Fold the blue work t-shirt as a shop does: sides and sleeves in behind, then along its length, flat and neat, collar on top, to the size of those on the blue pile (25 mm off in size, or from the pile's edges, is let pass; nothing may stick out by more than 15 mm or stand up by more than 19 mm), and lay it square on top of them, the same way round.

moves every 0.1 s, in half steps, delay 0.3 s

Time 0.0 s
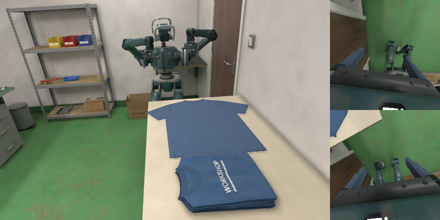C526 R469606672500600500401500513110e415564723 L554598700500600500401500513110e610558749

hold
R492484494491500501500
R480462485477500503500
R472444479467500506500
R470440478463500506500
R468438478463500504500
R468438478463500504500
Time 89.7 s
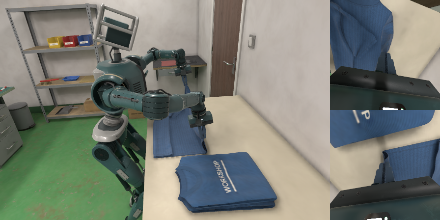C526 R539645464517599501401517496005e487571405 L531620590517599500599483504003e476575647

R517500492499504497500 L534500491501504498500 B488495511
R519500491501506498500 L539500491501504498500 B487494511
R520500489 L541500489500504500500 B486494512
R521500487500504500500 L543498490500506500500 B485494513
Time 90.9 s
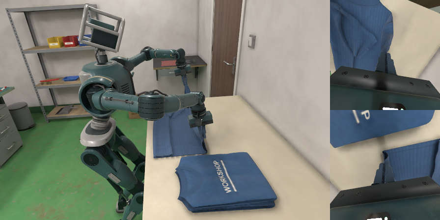C526 R539646464517599501402517495005e483572408 L531620590517599501598483505003e464571636

R517500492500502500500 L531500494500502500500 B489495509
R514500493500504500500 L527500494500504500500 B491496508
R509500493 L522498494 B492497507
R508500497500502500500 L518500494501502498500 B494498506
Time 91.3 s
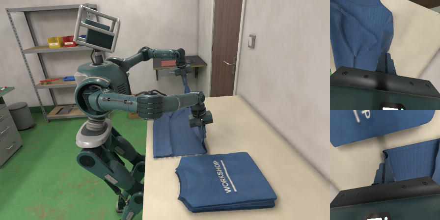C526 R539645465517599501402517495005e482573409 L531620590517599501598483505003e461571633

R505500498 L512502498 B496498503
L507500499 B498499502
hold
hold
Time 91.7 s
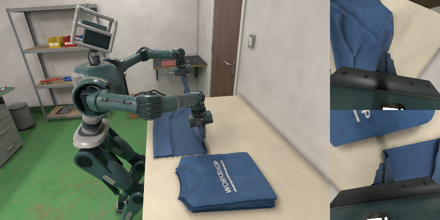C526 R539645465517599501402517495005e481573410 L530620590517598501598483505003e458570629

hold
hold
hold
hold
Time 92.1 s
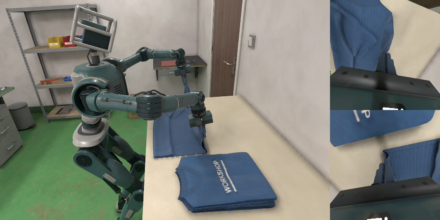C526 R539645465517599501402517495005e481573410 L531620590517598501598483505003e458570629

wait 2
R492502492501502498500 L492502494499502497500
R486504487500502496500 L480504487500504496500
R481504490501502494500 L465508490501502494500
R480504496499502491500 L457512495499500493500
R477508499500500489500 L448520500499500491500
R474510500500500489500 L444524498499500491500
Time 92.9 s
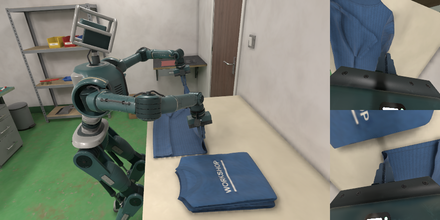C526 R537646464518598501402518496005e480573408 L529621589519598501598481504003e457571630

R474512500502500490500 L442530497500500489500
R475516498500500489500 L444536498500500489500
R474520500500500489500 L444544498500500489500
R474522500501500487500 L446548499498500488500
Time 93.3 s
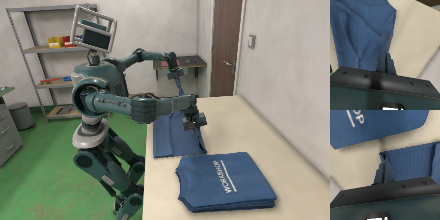C526 R532647463526597501403526497005e476574403 L517625588526597501597474504003e446574637

R477524499501500487500 L449554498499500487500
R479524498501500487500 L451558498499500487500
R481526498499500487500 L455560498500500489500
R481528498498500488500 L461560499500500489500
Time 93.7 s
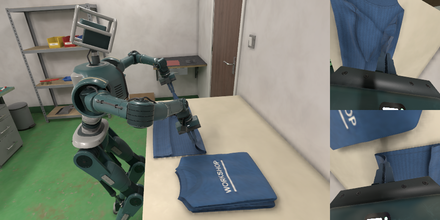C526 R527652463534594502406534497005e473576399 L506634588534594501594466504003e435579642

R486526498501500494500 L468558497499500493500
R489526500 L473558497
R492524499501500498500 L482554497
R494522499e505504504 L488550497
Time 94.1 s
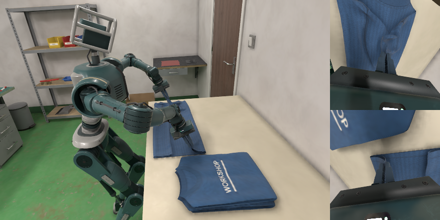C526 R523657462542591501409542497005e471580397 L497647587542591502591458503003e428583644

R496518498 L494540499
R500514500 L496532500
L497518501
L500508500
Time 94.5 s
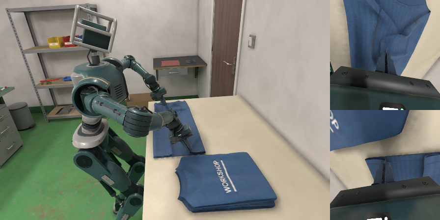C526 R521662462542591502409542497005e472581397 L493656587542591502591458503003e428585644

hold
hold
hold
R498500499 L506490501
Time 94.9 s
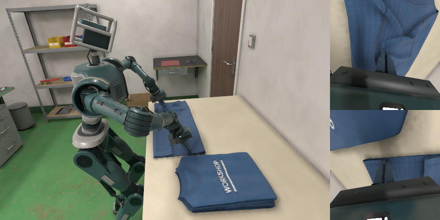C526 R521663462542591502409542497005e472581398 L492661587542591502591458503003e429586643

R496500500 L514482502
R494502499 L520478504e506488501
R494502499 L520480504
R494500499 L518482503501500498500
R495500502 L516488503
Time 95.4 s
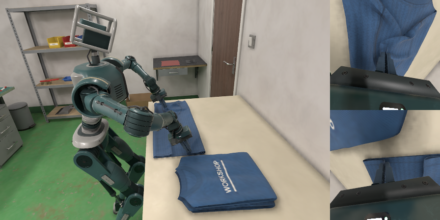C526 R521663462542591502409542497005e472581398 L494659587542591502591458503003e429586643

R495500502 L514496504
R495500502 L510506502
R494500499 L506514501
R494500499 L506518501
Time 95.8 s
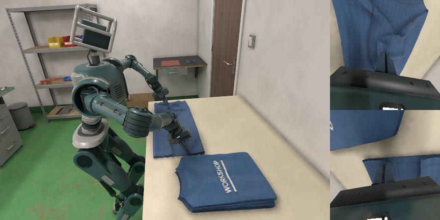C526 R520663462542591502409542497005e471582397 L498656588542591502591458503003e430584643

R494500499 L506518501
R496500500 L505518498
L503512499
hold
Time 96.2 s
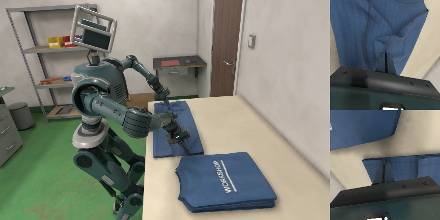C526 R518663462542591502410542497005e471582397 L499658588542591502591458503003e432585643

hold
R500500500498500504500 L492500499498500504500
R500502500499500506500 L484502497499500506500
R499500502499500506500 L479502498501500507500
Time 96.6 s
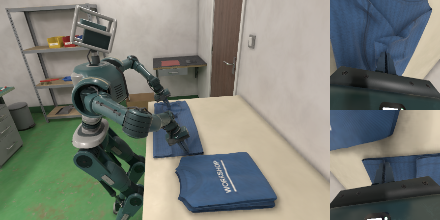C526 R518663462542591502409542497005e471582397 L500660588542591502591458503003e433585642

R500500500501500509500 L477502499501500509500
R500500500501500509500 L477502497499500508500
R500500500501500509510 L479502498499500508510
R496500498499500513506 L483504499501500513507
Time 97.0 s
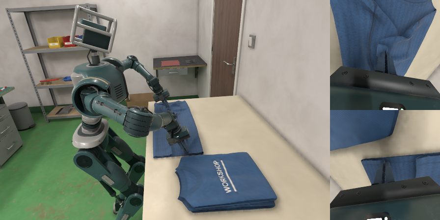C526 R518664462539592501408539497005e472582398 L497661588538592502592461503003e433585642

R494500499497500516512 L487502501501500518511
R491500501499500517500 L491502501500500520500
R491500501500500520512 L489502500500500520514
R489502500500500520500 L487502499500500520500
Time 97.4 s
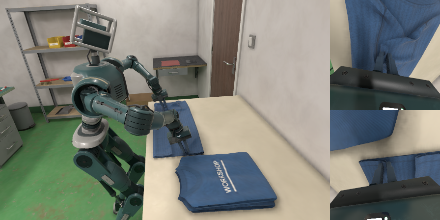C526 R517664462530595501405530497011e472581398 L493661587531595501595469503010e432585643

R487502499498500519507 L486502498498500519507
R486502498498500519500 L485502500498500519500
R487500501499500517500 L483500499499500517500e516492494
R485500500501500513500 L481500498501500513500
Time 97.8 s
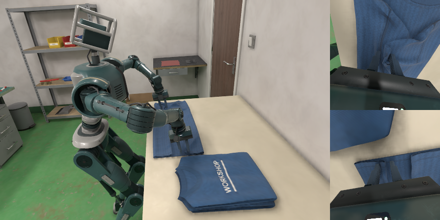C526 R515664462517598501402517497032e474580400 L490662587517599501598483504032e436585642

R481500498501500509500 L477500497501500507500
R478500499e498494499 L475502498500500504500
R478500501498500504500 L475502498500500504500
R480500500500500504500 L475502498500500504500
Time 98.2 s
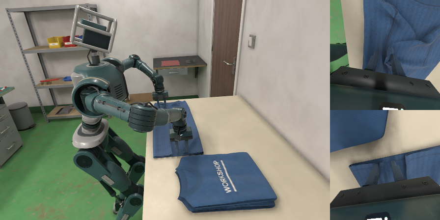C526 R512664462506600500400506497035e475579401 L487662587506600500600494504034e438583641

R478500499500500504500 L475500498500500504500
R479500498 L477500499500500504500
R479500498498500504500 L477500497498500504500
R479502498500500504500 L477502497498500504500
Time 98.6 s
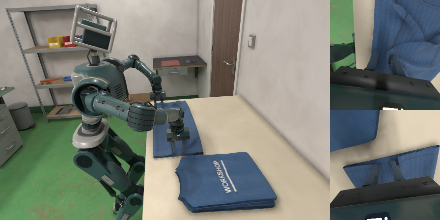C526 R507664462503600500400503496035e474579400 L481662586503600501600497504034e436584642

R480498500500500504500 L477498497500500504500
R489482500 L483484499
R499464502 L491470501
R504454500 L496462498
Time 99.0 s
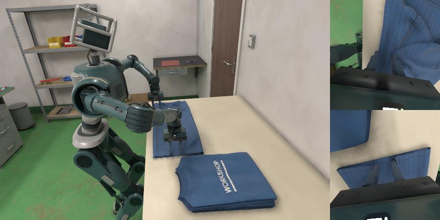C526 R503664462501600500400501497035e473579399 L477662585501600500600499504034e434584642

R504454500 L496460498
R504454500 L496460498
R504456502 L494464499
R502472501 L498476499
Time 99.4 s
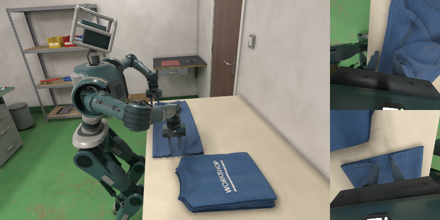C526 R503657462500600500400500496035e472576398 L475656585500600500600500504034e432583643

hold
L500500500
hold
L503500499500502500500
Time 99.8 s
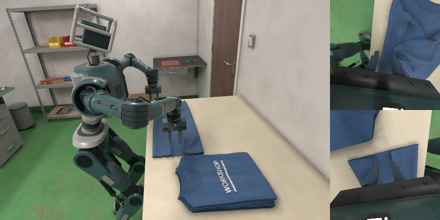C526 R503649462500600500400500496035e471573397 L474649585500600500600500504034e430581643

L519500495500514500500
L539502491500526500500
L548502490500532500500
L549502488500534500500
Re500502500 L548500490500534500500e544490484
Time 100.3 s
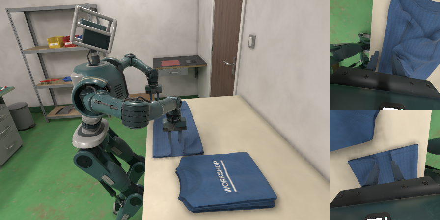C526 R503649462500600500400500496035e471573397 L476649584500600500600500500034e431581643

Re500496500 L549500488500532500500
L549500488501532498500
L549502488501534498500
L548502490500534500500
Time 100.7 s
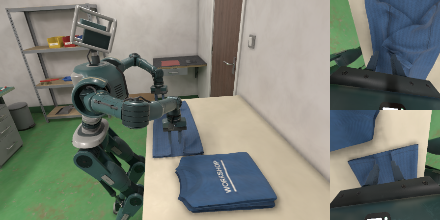C526 R503650462500600500400500496035e471573397 L485650582500600500597500476034e440580640

L548500490500532500500
L548500490500532500500
L549500488502534501500
L549502488502534501500
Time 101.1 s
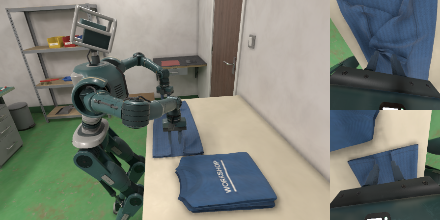C526 R503650462500600500400500496035e471573397 L496650580500600500589500454034e449580636

L549502488500532500500
L548500490500532500500
L545500491500530500500
L529500493500520500500
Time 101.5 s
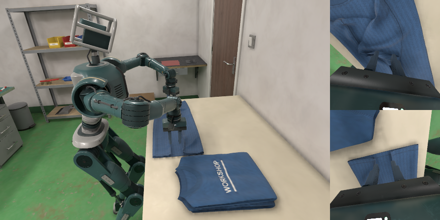C526 R503650462500600500400500496035e471573397 L506650578499600500575501434034e457580631

hold
hold
hold
B501498500
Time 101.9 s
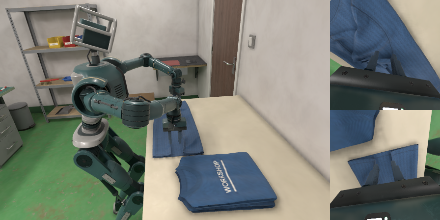C526 R503650462500600500400500496035e471573397 L514651576499600500561500420034e462580627

B503492499
B505484498
B508477498
B510471498
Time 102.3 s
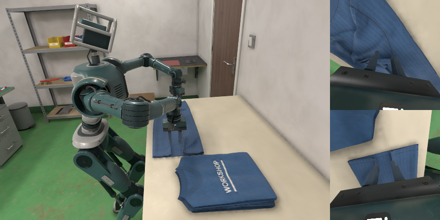C526 R504649461500600500400500496035e471573396 L515651576500600500560500420034e463580626

B511468497
B511467497
B511470497
B509475498
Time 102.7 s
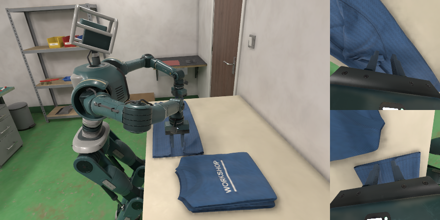C526 R506650453500600500400500497035e474573388 L518651567500600500560500420034e466580618

B507482498
B503490499
hold
hold
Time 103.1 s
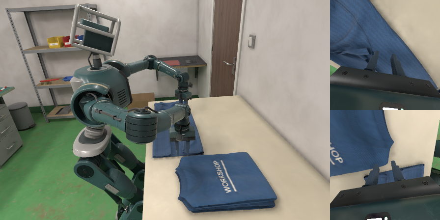C526 R511650439500600500400500498035e478573375 L524651553500600500559501419034e472580605

hold
hold
hold
hold
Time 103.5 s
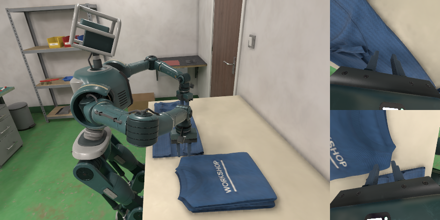C526 R512650437500600500400500498035e478573373 L525651551500600500559500419034e474580602

hold
R511498509500486500500 L482496471500506500500
R520496519503470499503 L465492439502512501503
R525496524503462499500 L454490424503514499500
R525498524503464499504 L456490425503514499504
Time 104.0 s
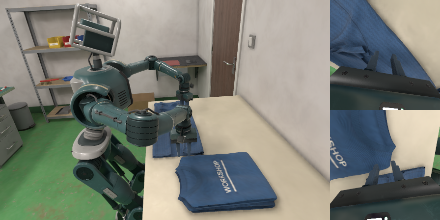C526 R512650437500600500400500498035e478573373 L525651551500600500559500419034e473580602

R524496525503464499500 L456490425502514501500
R527496524503464499500 L456490425502514501500
R527496523503462499500 L456492425502514501500
R525496524503462499500 L455492426502514501500e537488449
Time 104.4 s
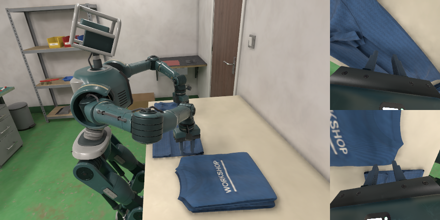C526 R516649441501600501403501475039e482573376 L517649537500600502552501414039e478579598

R524494525503464499500 L455492426504512502500
R525496524503464499503 L457490427503512499503
R524498521503464499500 L458494425502514501500
R520500519503464499500e514498519 L460498426502514501500
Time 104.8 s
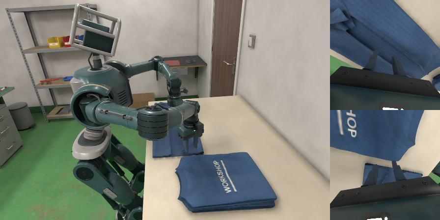C526 R522648446500600504414502450039e486573381 L508647521500600503542503410039e486578589

R517504520501464498500 L464504426502514501500
R516508518502464496500 L466510427502514501500
R513514516502464496500 L470516428502514501500
R512516514503464497500 L472518429502514501500
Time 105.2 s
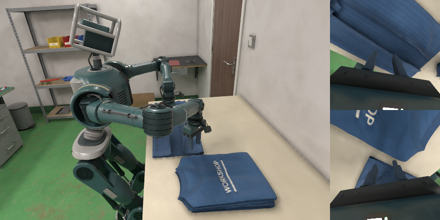C526 R527648451500600506432504427042e490574386 L498645503500600506533505406042e495577571

R512516514503464499500 L472520429501514503500
R512516514503464497500 L472520429501514503500
R512516514502464496500 L473520430502514501500
R510516513502464496500 L472520427502514501500
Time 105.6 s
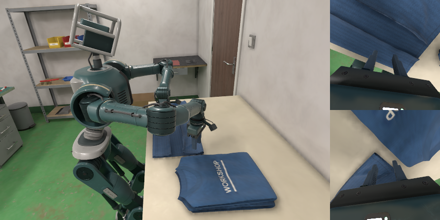C526 R529650454500600507450506413042e491575388 L493648490500600507524507403042e498579559

R510516513502464496500 L472520427502512501500
R510516513503464499503 L472520429502512501503
R512516514503464499500 L472520429502514501500
R512514514502468496500 L474518433502514501500
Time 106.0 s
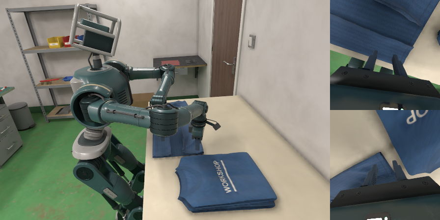C526 R532654458500600509478509403042e493579391 L486653473499600509513509401042e500584538

R505510509502480496500 L483512458
L494504484
hold
hold
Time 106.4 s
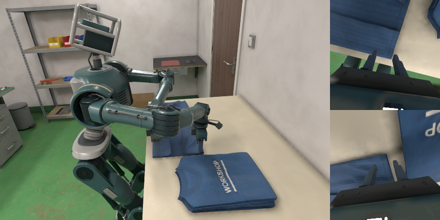C526 R534657460499599510500510401045e495581394 L481656460500599511504511401045e497586525

hold
hold
hold
R500510504 L500512504
R500520511 L499524506
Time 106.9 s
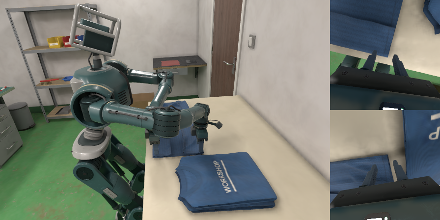C526 R534657460500599511503511401045e495581394 L481657458500599511504511401045e497586523

R499528513 L501532509
R499526513e508506517 L501530509
R499522506 L500524504
R499516502 L499516502
R500514500 L500514500
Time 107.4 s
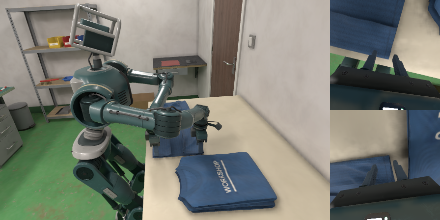C526 R534660462500599511503511401045e496583395 L481661459500599511504511401045e497588524

R500512500 L500514500
R500510500 L500512500
R500508500 L500508500
R500508500 L500506500
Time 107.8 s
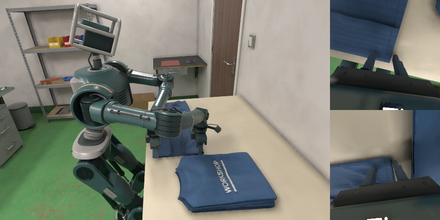C526 R534665463500599511503511401045e496584397 L481666460500599511504511401045e497591524

R500506500 L500506500
R500504500 L500506500
hold
hold
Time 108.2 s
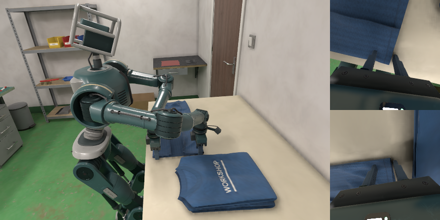C526 R534666463500599511503511401045e496585397 L481667460500599511504511401045e496591524

R499504502502500501494 L499506502502500501495
R500504504504500502489 L500504504504500502490
R499504506506500501500 L501504509506500501500
R501504509506500501492 L500504511506500501491
R500504511 L500504511507500499500
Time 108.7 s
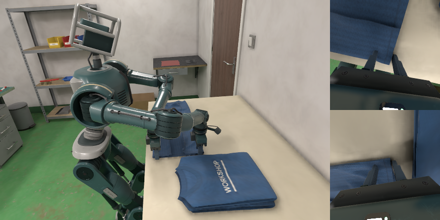C526 R534666463500599511503511401036e496585397 L481667460500599510504510401037e496592524

R500504511506500501494 L500504511506500501495
R500504511 L502504512506500501500
R499504508506500501494 L502504512506500501493
R500504511 L502504512507500499500
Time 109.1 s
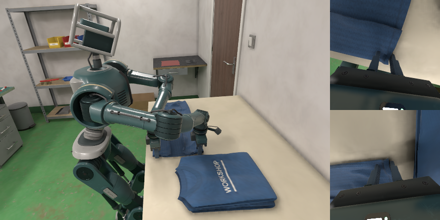C526 R534666464499599513503513401024e496586397 L480667461500599513504513401024e496591523

R499504506504500500495 L500504511506500501494
R499504506504500500500 L501504509506500501500
R500504504504500500493 L501504509506500501493
R499504506504500500493 L501504509504500500493
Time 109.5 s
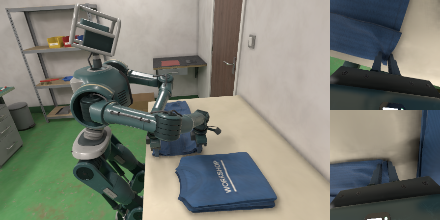C526 R534666466499599517503517401014e496586397 L481667462500599517504517401014e496591523

R500504504504500500500 L499504506504500500500
hold
L499506502
hold
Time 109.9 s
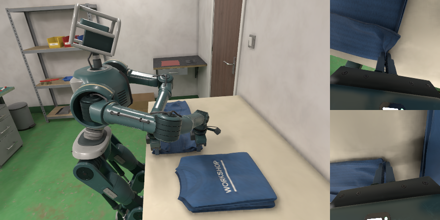C526 R533666467499598520503520402007e496587396 L481667464499598520504520402005e496591523

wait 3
R502490501497500501500 L498490504497500501500
R501472503496500500500 L499472506
R502456505496500500500 L499458506496500500500
R499450508494500499500 L499450508494500499500
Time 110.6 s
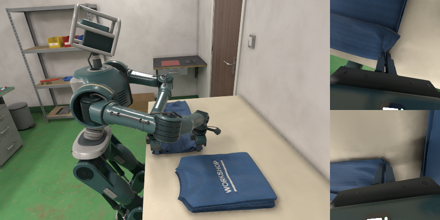C526 R533666467499598521503521402007e495587396 L481667464500598521504521402005e496591522

R500444511494500499500 L499444513494500499500
R500440515494500499500 L500440515494500499500
R501436518494500499500 L499438517493500501500
R499436522492500499500 L499438522493500501500
